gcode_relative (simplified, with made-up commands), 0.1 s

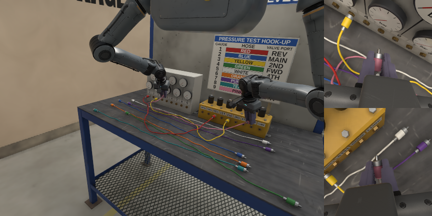R 376 -116 110, 31 -15 -94, -43 -90 0, 16. L 335 438 117, 49 21 -85, 39 -92 0, 16. Base. Camera -564 -329 492, 70 61 -37, 67 -74 5

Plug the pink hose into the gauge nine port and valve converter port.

T1 G91 G1 X2.7 Y-0.6 Z-2.5 A0.2 B0.0 C3.8 S0.0
T2 G91 G1 X2.4 Y-19.4 Z1.9 A0.1 B-0.2 C-4.2 S0.0
